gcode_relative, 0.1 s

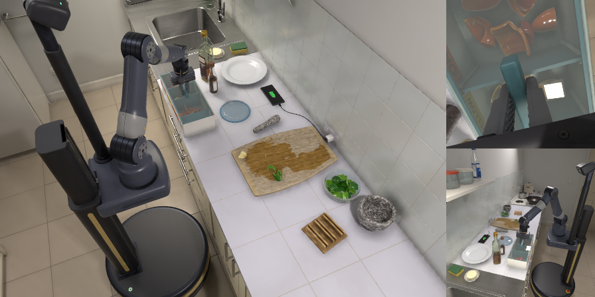R 380 361 107, 0 0 -100, -100 -1 0, 16. Base. Camera 118 -925 1226, 21 60 -77, 93 -37 -4

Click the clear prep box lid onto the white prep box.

G91 G1 X0.0 Y0.0 Z0.0 A0.0 B0.0 C0.0 S0.0
